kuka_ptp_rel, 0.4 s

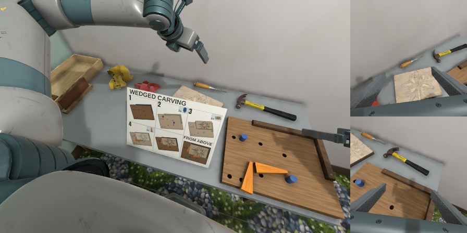R joints 66 78 -76 121 -115 47 25, 608 -378 207, 58 27 -77, 42 -91 0, 128. L joints 103 51 -94 124 -117 69 65, 661 197 361, 65 -18 -74, -26 -97 0, 128. Torso joints 729. Base. Camera 124 32 685, 54 24 -81, 41 -91 0

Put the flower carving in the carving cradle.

R: PTP_REL {A1 0.15, A2 -0.23, A3 0.04, A4 -0.02, A5 -0.02, A6 0.47, A7 0.09}
L: PTP_REL {A1 -0.04, A2 0.12, A3 -0.01, A4 -0.04, A5 0.01, A6 -0.12, A7 -0.11}
SET_base({forward 11.4, left 16.7, turn_left -0.35})
